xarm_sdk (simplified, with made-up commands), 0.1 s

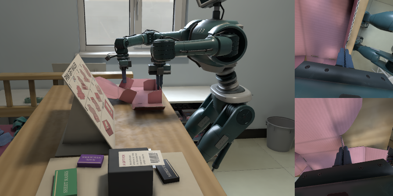R 486 -127 64, -6 7 -100, 3 -100 -7, 2. L 309 22 64, -3 0 -100, -100 1 3, 2. Base. Camera 543 1409 458, -12 -94 -31, -99 12 2
right.set_servo_cartesian([485.5, -126.6, 63.5, -176.0, 3.4, 1.9])
right.set_gripper_position(17)
left.set_servo_cartesian([309.2, 21.8, 64.2, 178.5, -0.1, -90.8])
left.set_gripper_position(19)
base.move(0.0, 0.0, 0.0)

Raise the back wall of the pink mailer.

right.set_servo_cartesian([485.8, -128.0, 62.5, -175.8, -7.5, 2.4])
right.set_gripper_position(0)
left.set_servo_cartesian([320.6, 22.5, 61.2, 178.3, 0.1, -90.7])
left.set_gripper_position(0)
